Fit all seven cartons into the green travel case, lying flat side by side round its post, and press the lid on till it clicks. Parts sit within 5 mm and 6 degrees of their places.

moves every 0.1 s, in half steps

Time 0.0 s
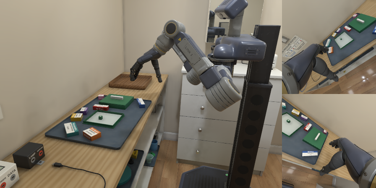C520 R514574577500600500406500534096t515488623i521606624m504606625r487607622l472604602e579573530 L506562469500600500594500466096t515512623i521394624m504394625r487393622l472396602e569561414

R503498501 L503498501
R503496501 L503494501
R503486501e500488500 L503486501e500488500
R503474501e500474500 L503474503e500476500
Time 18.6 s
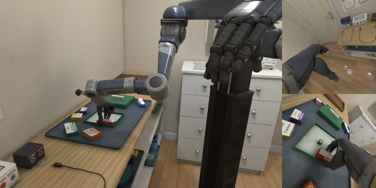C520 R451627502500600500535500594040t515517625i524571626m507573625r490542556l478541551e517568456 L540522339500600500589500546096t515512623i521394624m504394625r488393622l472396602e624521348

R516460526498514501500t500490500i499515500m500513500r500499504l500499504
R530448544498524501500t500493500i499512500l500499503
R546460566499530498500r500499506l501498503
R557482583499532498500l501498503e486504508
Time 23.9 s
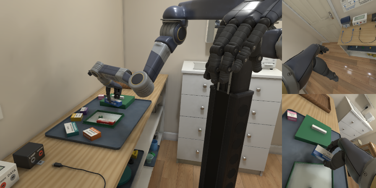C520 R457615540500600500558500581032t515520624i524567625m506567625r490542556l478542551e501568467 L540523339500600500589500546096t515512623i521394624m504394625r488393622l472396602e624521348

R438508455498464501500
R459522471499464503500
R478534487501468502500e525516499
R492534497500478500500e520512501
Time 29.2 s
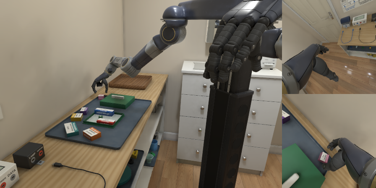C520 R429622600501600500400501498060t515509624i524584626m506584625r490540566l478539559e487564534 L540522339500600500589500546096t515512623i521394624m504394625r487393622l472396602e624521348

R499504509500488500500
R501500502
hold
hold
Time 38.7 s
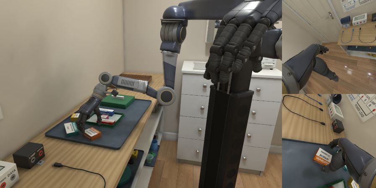C520 R440622472500600499429500429079t515500624i524594626m507593626r490540566l479539559e530589488 L540523339500600500589500546096t515512623i521394624m504394625r488393622l472396602e624521348

hold
hold
R501516504t500505500i500497500m500496500
R503532503i500496500m500495500
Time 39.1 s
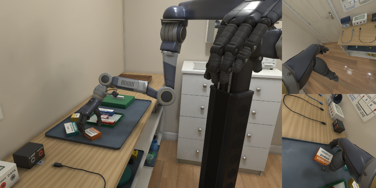C520 R440625472500600500429500429075t515502624i524592626m506591626r490540566l479539559e530589488 L541523339500600500589500546096t515512623i521394624m504394625r488393622l472396602e624521348

R503532503t500505500m500495500
R501524502500500500500t500505500i500496500m500495500
R501516502t500505500i500496500m500495500
R501510502t500505500i500496500m500495500
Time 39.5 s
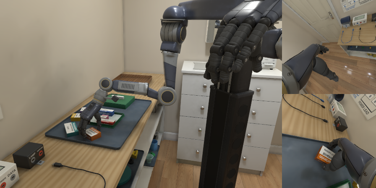C520 R440630472500600500429500429063t515508624i524587626m506585626r490540566l479539559e532590490 L540523339500600500589500546096t515512623i521394624m504394625r487393622l472396602e624521348

R501506502t500505500i500496500m500495500
Rt500505500i500496500m500495500
Rt500504500i500496500m500495500
Rt500499500i500496500m500498500
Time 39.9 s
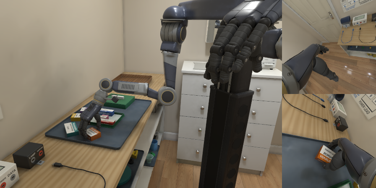C520 R440630472500600500429500429054t515512624i524582626m506580626r490540566l479539559e532590490 L540523339500600500589500546096t515512623i521394624m504394625r487393622l472396602e624521348

Ri500495500m500500499
R501500502i500495500
Ri500495500
R501496504500498500500t500504500i500499500m500499500
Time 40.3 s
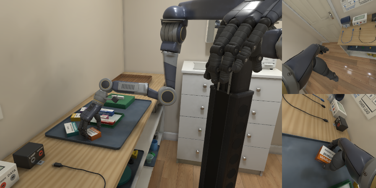C520 R440630472500600500430500429055t515510624i524578626m506580625r490540566l479539559e532590490 L540523339500600500589500546096t515512623i521394624m504394625r488393622l472396602e624521348

R499486515500492500500t500509500i500498500m500496500r500501499l500500499
R494474530500484500500t501513499i499496499m500495499r500500497l500500497
R488456558500478500500i499495499m500495499
R482442582500474500500t501511499i499493499m500494499r500500497
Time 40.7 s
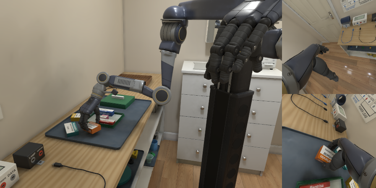C520 R438623481500600500439500421051t515513624i523579625m506579625r490540563l479540557e526588487 L541523339500600500589500546096t515512623i521394624m504394625r487393622l472396602e624521348

R479450596500470500500r500500497l501501498
R478468600500470500500l501501498
R480492600499470498500t500511499r500500497l501501498
R483510590499472498500l500500498e422470532
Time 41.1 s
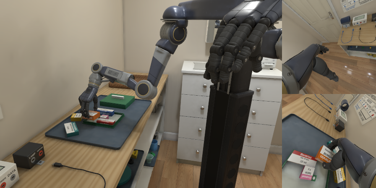C520 R434618501500600500459500409051t515513624i523579625m506579625r490540560l479541554e507583489 L540523339500600500589500546096t515512623i521394624m504394625r487393622l472396602e624521348

R487516567500476500500r500501497l500500498
R492512541501480502500
R499506520l500501498
R500500506
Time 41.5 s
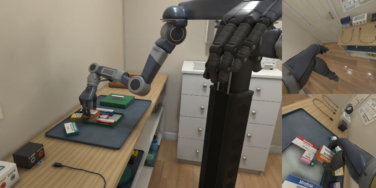C520 R432620509500600500470500405051t515513624i523579625m506579625r490541557l478541552e498579495 L540522339500600500589500546096t515512623i521394624m504394625r487393622l472396602e624521348

Rr500501499
hold
hold
R503504503501500504500r499501499
R505510502502498506500
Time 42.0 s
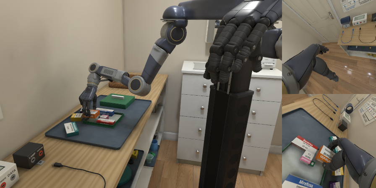C520 R432621509499600500469500405051t515513624i523579625m506579625r490542556l478541551e499579494 L540523339500600500589500546096t515512623i521394624m504394625r487393622l472396602e624521348

R505518502500498504500
R503522501499500503500
R506518504
R510510505
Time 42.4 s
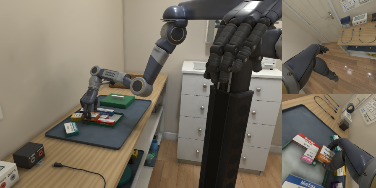C520 R433625509497600500470499405051t515513624i523579625m506579625r490542556l478542551e501581495 L540522339500600500589500546096t515512623i521394624m504394625r487393622l472396602e624521348

R508508505
R503512503
R500516500
R497514499
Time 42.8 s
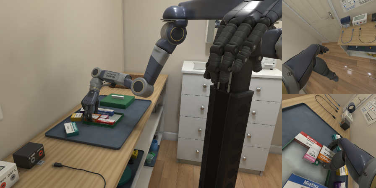C520 R434628510497600500470499405051t515513624i523579625m506579625r490542556l478542551e502581495 L540522339500600500589500546096t515512623i521394624m504394625r488393622l472396602e624521348

hold
R500500500
hold
hold
R503502501t500508499i500495499m500496499
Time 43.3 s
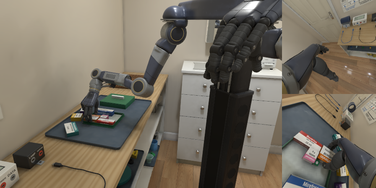C520 R433629509497600500470499405051t515513624i523579625m506579625r490542556l478542551e502581495 L540523339500600500589500546096t515512623i521394624m504394625r487393622l472396602e624521348

Rt500503500i500498500m500499500
R501500502t500499500i500501500m500501500
R501496502500502500500t500498500i500503500m500502500
R497488503500510500500t500497500i500504500m500503500
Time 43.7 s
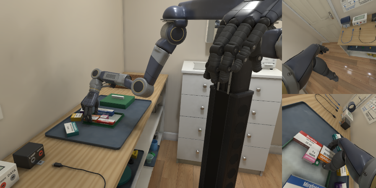C520 R433628509497600501468500405055t515510624i524581625m507581625r490542556l478542551e502581495 L540523339500600500589500546096t515512623i521394624m504394625r487393622l472396602e624521348

R493478505500518500500t500496500i500504500m500504500
R484464508500528500500t500490500i500512500m500512500r500500503l500499502
R476454509499534498500t500491500i500511500m500511500r500499504l501498505
R472466511499538498500m500508500r500498507l500499504
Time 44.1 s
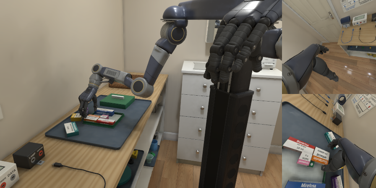C520 R429621511498600501448500414076t515501625i524592626m507592625r490541559l478540554e502581493 L540522339500600500589500546096t515512623i521394624m504394625r488393622l472396602e624521348

R469486514500538500500r500500504e492492484
R469498514500538500500r500500503l500500502
R469500514500536500500r500500502
R469500514500536500500r500500502
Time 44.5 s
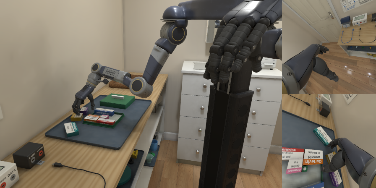C520 R422620514499600501427500432079t515500624i524593625m507593625r490541564l478540557e501580490 L540523339500600500589500546096t515512623i521394624m504394625r487393622l472396602e624521348

R469498514500538500500r500500502l500500502
R469498514498538501500
R469500514498538501500l501500501
R471500513500536500500r500499501l501500501
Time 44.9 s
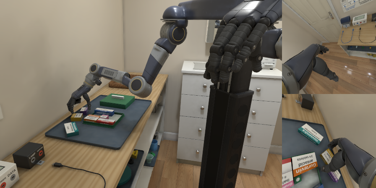C520 R415620516500600500410500456079t515500624i524593625m507593625r490541565l478540559e500578489 L540522339500600500589500546096t515512623i521394624m504394625r488393622l472396602e624521348

R470498511500536500500
R472500511500538500500l500499501
R476504511500538500500e495492482
R485508510500536500500e501494480
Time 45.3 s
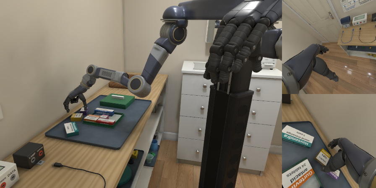C520 R409621519500600500402500483079t515500624i524593625m507593625r490540566l478539560e498577486 L540523339500600500589500546096t515512623i521394624m504394625r488393622l472396602e624521348

R493512503500532500500
R499512503500520500500
R501510502500508500500
hold
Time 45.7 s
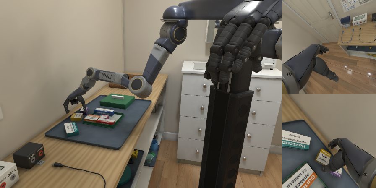C520 R408623519501600500400501496079t515500624i524593625m507593625r490540566l478539560e500577484 L540523339500600500589500546096t515512623i521394624m504394625r487393622l472396602e624521348

hold
hold
R501514502t500505500i500495500m500495500
R501526502
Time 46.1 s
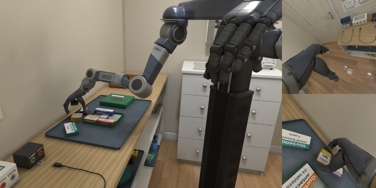C520 R408625519501600500400501495074t515502624i524591625m507591625r490540566l478539560e500577484 L540523339500600500589500546096t515512623i521394624m504394625r487393622l472396602e624521348

R501528502t500505500i500495500m500495500
R501524504t500505500i500495500m500495500
R503516503t500505500i500495500m500495500
R503510501t500504500i500495500m500495500
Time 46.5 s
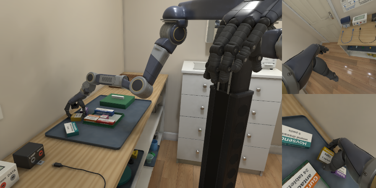C520 R408630519501600500400501495062t515508624i524584625m507585625r490540566l478539560e501578485 L540523339500600500589500546096t515512623i521394624m504394625r487393622l472396602e624521348

Rt500504500i500495500m500495500
R501502502499500503500t500504500i500495500m500495500
Rt500504500i500495500m500495500
Rt500504500i500495500m500495500
Rt500503500i500499500m500499500
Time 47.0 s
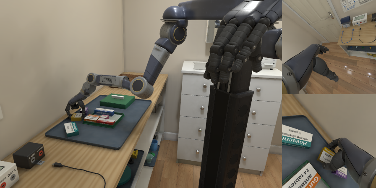C520 R408630519499600500400499495053t515511624i524579626m507579625r490540566l478539560e501578485 L540523339500600500589500546096t515512623i521394624m504394625r487393622l472396602e624521348

Rt500508500i500498500m500498500r500501498l501501498
Rt500512499i499496499m500497499r500500497
R501496502m500496499r500500497l501501497
R503486501500502500500t501512499i499494500m500494499r500500497
R510474503500504500500t501511499i500493500m500493499r500500497l501500498
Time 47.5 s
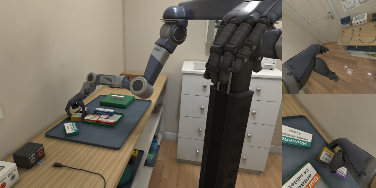C520 R408629519500600500400500496051t515513624i523579625m507579625r490540563l479540557e501578485 L540523339500600500589500546096t515512623i521394624m504394625r487393622l472396602e624521348

R531456508500512500500r500500497l500500498
R554444514500522500500r500500497l500500498e536510478
R580454519500526500500e559522482
R596472521499528498500r500501497l500501498e580532495
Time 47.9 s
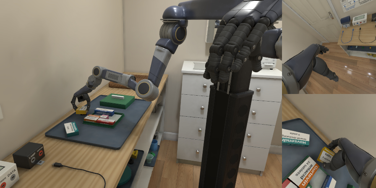C520 R419619521499600500400499510051t515513625i524578626m507579625r490540560l479540554e510581481 L540523339500600500589500546096t515512623i521394624m504394625r488393622l472396602e624521348

R590494522499528498500e582532507
R567508519499526498500
R539514513499520498500r500501498l500501498
R515512507500512500500
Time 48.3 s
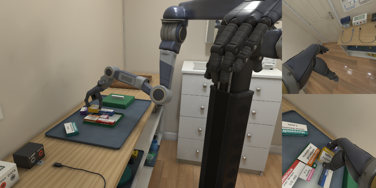C520 R434620525500600500404500528051t515513625i524578626m507578625r490541557l478541552e525587483 L541522339500600500589500546096t515512623i521394624m504394625r487393622l472396602e624521348

R503506503500506500500
R503502501r499502499
hold
hold
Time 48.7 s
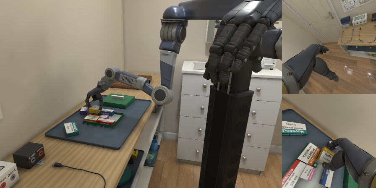C520 R434620525499600500405499531051t515513625i524578626m507578625r490543556l478542551e526587483 L540523339500600500589500546096t515512623i521394624m504394625r488393622l472396602e623521348

R503506501
R503514501
R501520502
R501522502
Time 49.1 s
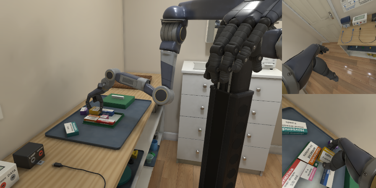C520 R434623525500600500405500531051t515513625i524578626m507578625r489543556l478542551e527588484 L540523339500600500589500546096t515512623i521394624m504394625r487393622l472396602e624521348

R504516500
R508508499
R506508500
R503514501
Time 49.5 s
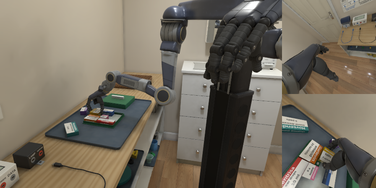C520 R435626524499600500405499531051t515513625i524578626m507579625r489543556l478542551e530588486 L540523339500600500589500546096t515512623i521394624m504394625r487393622l472396602e624521348

R499516503
R497514503
hold
hold
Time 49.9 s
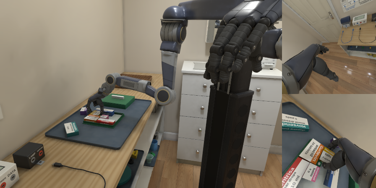C520 R435629524500600500405500531051t515513625i524578626m507578625r489543556l478542551e530589486 L540523339500600500589500546096t515512623i521394624m504394625r488393622l472396602e624521348

hold
R501500502t501506500i500497500m500497500
R501502502t500499500i500499500m500499500
R501500502t500499500i500502500m500501500
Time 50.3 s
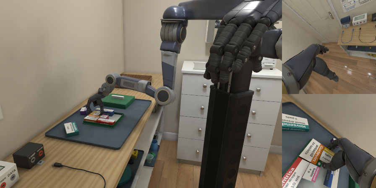C520 R435629524500600500405500531053t515511625i524579626m507579626r489543556l478542551e530589486 L540523339500600500589500546096t515512623i521394624m504394625r487393622l472396602e624521348

R501496502t500498500i500503500m500503500
R501488502t500497500i500504500m500504500
R500480500500498500500t500493500i500508500m500509500r500499502l500499501
R497464493500492500500t500489500i500513500m500513500r501496503l501498505
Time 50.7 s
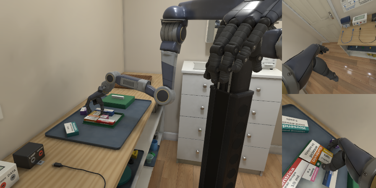C520 R435626524500600500404500529065t515506625i524586626m507586626r490542557l478541552e529588486 L540523339500600500589500546096t515512623i521394624m504394625r487393622l472396602e624521348

R488452481500484500500t500492500r500499505l500499503
R475464458500476500500i500505499r500499503l501499505
R463486437499468498500m499501499r500501505l501499504e465484475
R453498422499464498500e462482474
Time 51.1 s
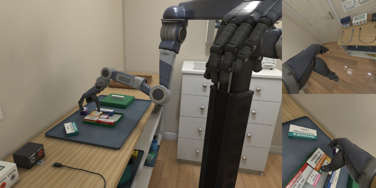C520 R428620513500600500400500510079t515499625i524593625m506594625r490541563l479539558e523586482 L540522339500600500589500546096t515512623i521394624m504394625r487393622l472396602e624521348

R448500413498464501500r500501503l501499502e461480476
R447500411498464501500r500500502l500500502e460480479
R448500413500464500500l500500501e458478480
R452500420501464502500e458478484
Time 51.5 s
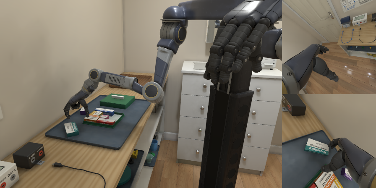C520 R416620494501600500402501482079t515499625i524594625m506594625r490541565l479539560e514581477 L540523339500600500589500546096t515512623i521394624m504394625r488393622l472396602e624521348

R459502432499464503500r500499501e460478490
R472510455498466501500
R487518477498470501500
R497518493500480500500
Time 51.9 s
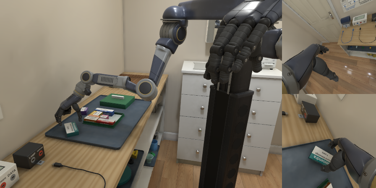C520 R411623485500600500409500459079t515499625i524594625m506594625r490540566l479539560e507578477 L540523339500600500589500546096t515512623i521394624m504394625r487393622l472396602e624521348

R500512500500490500500
hold
hold
hold
R501512502t500504499i500494500m500495500
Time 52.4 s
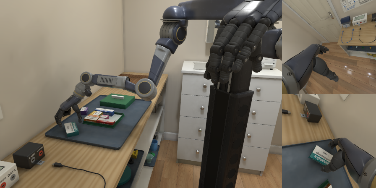C520 R411624485500600500410500457079t515499625i524594625m506594625r490540566l479539560e506578478 L540523339500600500589500546096t515512623i521394624m504394625r487393622l472396602e624521348

R501524502
R503528503t500504500i500494500m500495500
R501524504t500506500i500494500m500495500
R501516502t500507500i500494500m500495500
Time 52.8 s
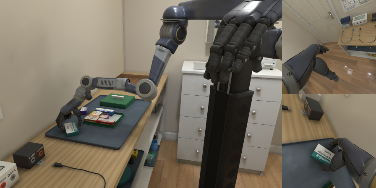C520 R411629485501600500410501457067t515505624i524586625m506588625r490540566l479539560e507579479 L540523339500600500589500546096t515512623i521394624m504394625r487393622l472396602e624521348

R501510502i500494500m500495500
R503506501t500505500i500494500m500495500
R501504502t500505500i500495500m500495500
R501500502t500505500i500495500m500495500
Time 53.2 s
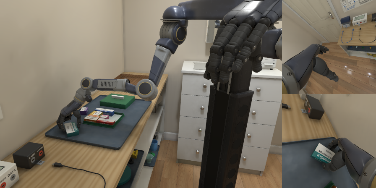C520 R411631484500600500410500457054t515511624i524579625m506581625r490540566l479539560e507579479 L540523339500600500589500546096t515512623i521394624m504394625r487393622l472396602e624521348

Rt500500501i500501500m500495500
Rm500499500
Rt500505500i499498500
Rt501511499i499495500m500498500r500500497l500500498
R501498504t501513498i499494499m500496499l501500497
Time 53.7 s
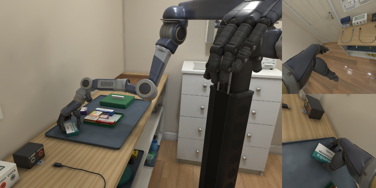C520 R411631485500600500410500457052t515513625i524579625m506580625r490540564l478539558e507579479 L540523339500600500589500546096t515512623i521394624m504394625r488393622l472396602e624521348

R501488504m500495499r500500497
R503474503498502501500t500511499i500493500m500494499r500500497l501501497
R511454507498508501500i500493500r500500497
R523442515500514500500r500500497l500500498
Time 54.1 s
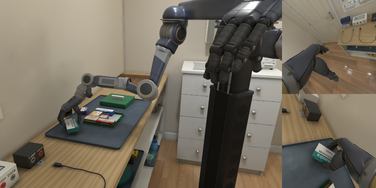C520 R412624486500600500408500461051t515513624i524578626m506579625r490540561l479540555e508579478 L540523339500600500589500546096t515512623i521394624m504394625r487393622l472396602e624521348

R546446530500522500500r500500497l500500498e538512492
R566458543500530500500e560524501
R583478554500532500500r500501498l500501498e578534520
R591494559499532498500e590538541
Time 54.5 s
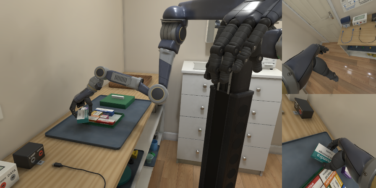C520 R427616495499600500402499481051t515513624i524578626m506579625r490541558l479540553e521584479 L541523339500600500589500546096t515512623i521394624m504394625r487393622l472396602e624521348

R594500561499532498500e595538564
R591502559499532498500r499501499l500501499e600534601
R573502551500526500500
R552500542500518500500
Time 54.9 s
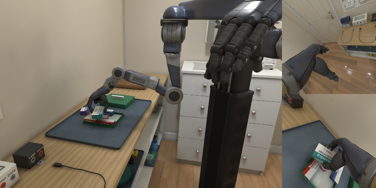C520 R444616506499600500400499502051t515513624i524578626m506579625r490542557l478541552e542592502 L541523339500600500589500546096t515512623i521394624m504394625r488393622l472396602e624521348

R545502534499516498500t501511499r500501499e545488646
R546504532499518498500
R557512538499522498500
R571520546500528500500
